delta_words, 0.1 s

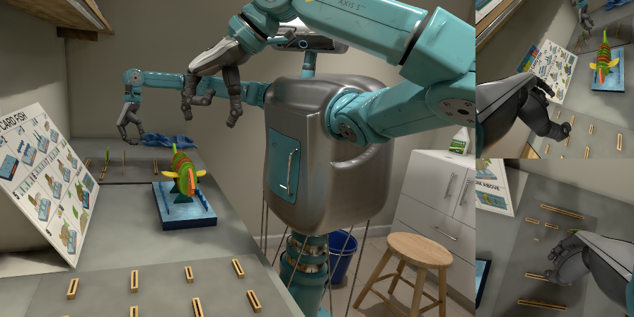R -342 271 1079, 62 75 -23, -77 64 4, 22, tips 15 29 124, 24 66 126, 6 65 125. L -43 82 523, 0 100 0, 93 0 -36, 44, tips 15 -6 121, 15 -87 122, 6 -44 74. Base. Camera 399, 3 28 96, 100 -9 0

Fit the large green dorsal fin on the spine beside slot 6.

R near 2 tipaway 0 open 1t500500500i500500500m500500500 L near 2 tipaway 0 open 1t500500500i500500500m500500499 B490477484
